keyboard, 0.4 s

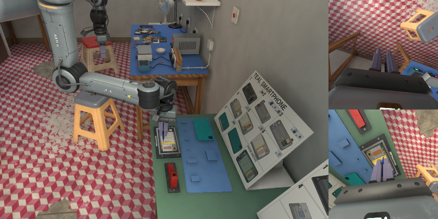R 15 633 735, 0 100 0, -99 0 16, 7. L -325 530 1260, 0 100 -1, -31 1 95, 15. Base. Camera 721, 2 58 82, 100 -3 0

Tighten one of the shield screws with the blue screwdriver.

R> d2 w1 q45 x7
